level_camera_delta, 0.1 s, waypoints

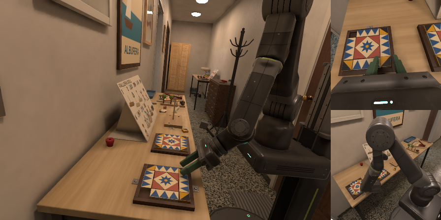R 97 353 501, -72 70 5, 8 0 100, 39. Camera 389, 3 29 96, 100 -9 0

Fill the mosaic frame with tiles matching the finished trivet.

R500486502500500501500
